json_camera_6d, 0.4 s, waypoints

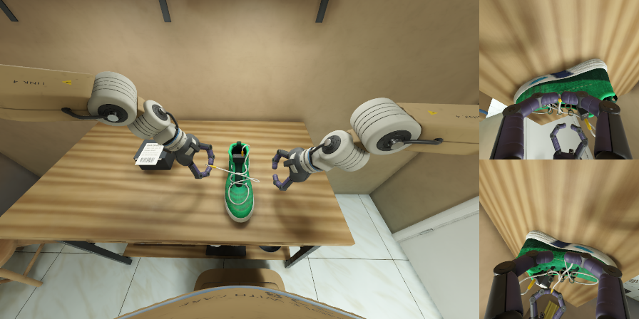R 111 42 525, -40 25 88, -1 96 -28, 15, tips 0 -16 130, 0 15 130. L -93 27 531, 46 49 74, 20 -87 45, 2, tips 0 11 130, 0 -8 130. Base. Head 0 48. Camera 520, 0 -67 -75
{"right": {"position": [0.111, 0.042, 0.525], "rotation": [0.915, 0.121, 0.385, -0.011, 0.961, -0.276], "gripper": 0.015, "thumb": [0.000, -0.016, 0.130], "index": [0.000, 0.015, 0.130]}, "left": {"position": [-0.093, 0.027, 0.531], "rotation": [-0.862, 0.057, 0.504, 0.203, -0.872, 0.446], "gripper": 0.002, "thumb": [0.000, 0.011, 0.130], "index": [0.000, -0.008, 0.130]}, "base": [0.000, 0.000, 0.000], "head": [-0.001, 0.837]}

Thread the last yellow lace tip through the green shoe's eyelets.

{"right": {"position": [0.122, 0.040, 0.525], "rotation": [0.909, 0.131, 0.396, -0.012, 0.957, -0.290], "gripper": 0.014, "thumb": [0.000, -0.017, 0.130], "index": [0.000, 0.015, 0.130]}, "left": {"position": [-0.127, 0.023, 0.543], "rotation": [-0.805, 0.088, 0.587, 0.247, -0.850, 0.466], "gripper": 0.000, "thumb": [0.000, 0.007, 0.128], "index": [0.000, -0.004, 0.128]}, "base": [0.000, 0.000, 0.000], "head": [-0.002, 0.835]}
